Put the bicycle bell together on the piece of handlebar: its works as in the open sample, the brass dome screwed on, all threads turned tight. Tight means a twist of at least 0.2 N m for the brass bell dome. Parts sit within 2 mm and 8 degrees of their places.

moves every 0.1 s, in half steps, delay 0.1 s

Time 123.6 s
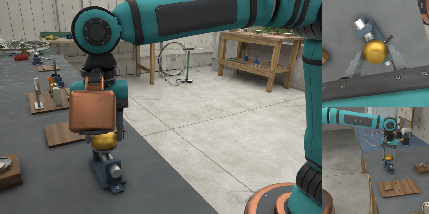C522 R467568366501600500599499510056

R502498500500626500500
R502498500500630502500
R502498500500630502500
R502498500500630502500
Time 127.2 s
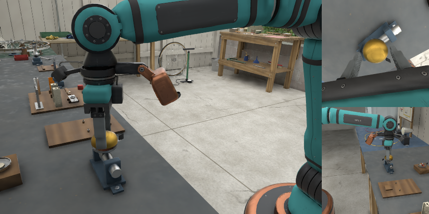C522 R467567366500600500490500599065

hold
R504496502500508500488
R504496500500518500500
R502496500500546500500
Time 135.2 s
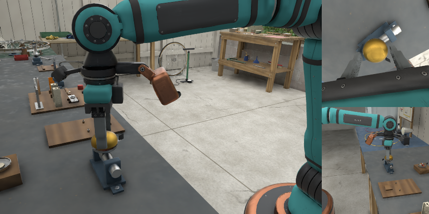C522 R467567366500600500490500599065

R502498500500518500500
R502498500500544500500
R502498500500572500495
R502498500500602500500
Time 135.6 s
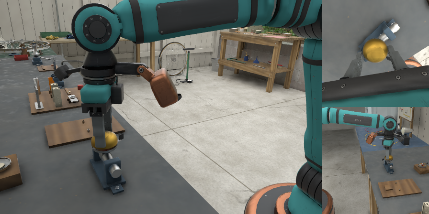C522 R467567366500600500506500600056

R502498500500618500500
R502498500500628500500
R502500500500630502500
R502500500498630502500
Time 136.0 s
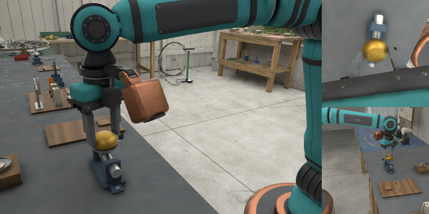C522 R467567366501600501570499571055

R502500500498630502500
R502500500498630502500
R502500500500630502500
R504500500500630502500
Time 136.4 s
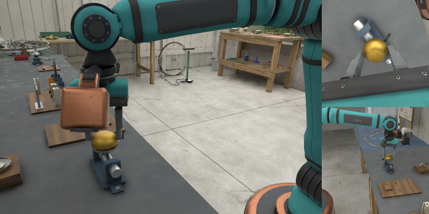C522 R467567366501600500600499499055

R504500500500630502500
R504500500500630502500
R504500500500630500500
R504500500500630500500
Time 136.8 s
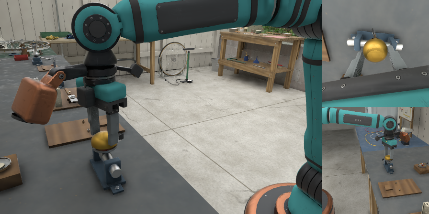C522 R467567366500600500569500427055

R504500500500630500500
R504500500500630500500
R504500500500630500500
R502500500500630500500
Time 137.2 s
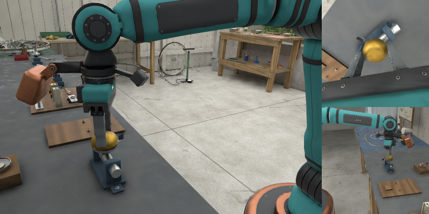C522 R467567366500600499495499400055

R502500500502630500500
R502500500502630500500
R502500500500630500500
R504500500500632500500
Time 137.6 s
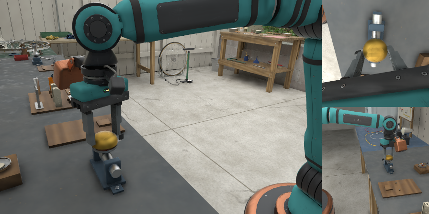C522 R467567366500600500425500434055

R502500500500632500500
R502500500500630500500
R502500500500630498500
R502500500500630498500
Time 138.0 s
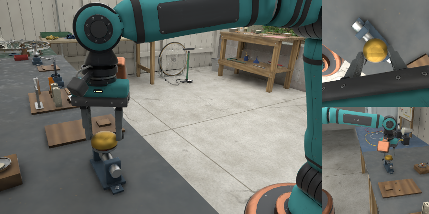C522 R467567366499600500402499518054

R502500500500630498500
R502500500500628500500
R502500500498598500500
R502500500498556500500
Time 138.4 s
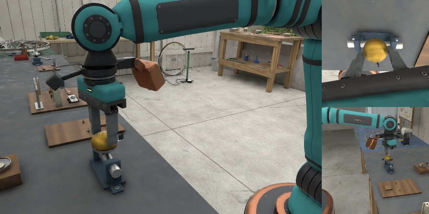C522 R467566366500600501436499577054

hold
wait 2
R502496500500500500500
hold
hold
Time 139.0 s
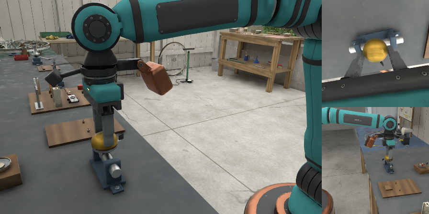C522 R467566366500600500449500586054

hold
R504498502500500500496
R502496500500500500509
hold
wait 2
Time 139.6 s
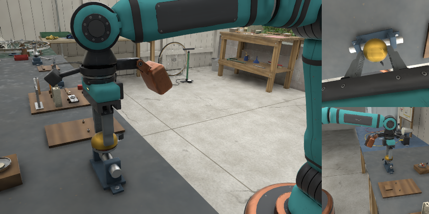C522 R467566366501600501449500586054

R504500502498476502511
R504502502498450502500
R504500502500414500500
R502498500500390500500
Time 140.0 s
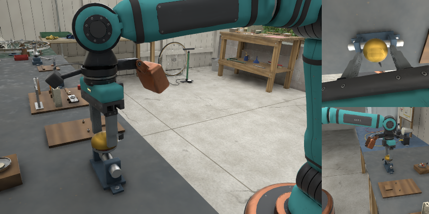C522 R467567366500600500434500575065

R502498500500374500500
R502498500500368500500
R502498502500366502500
R502496500500366502500
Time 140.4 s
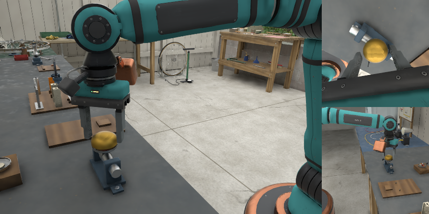C522 R467567366501600500400501508065

R504496502500366502500
R504496500500368502500
R502498500500368500500
R502498500500368500500
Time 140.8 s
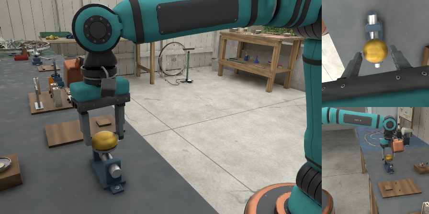C522 R467567366500600500427500432065

R502496502500366500500
R504496502498366500500
R504496502498366500500
R502498502498368500500
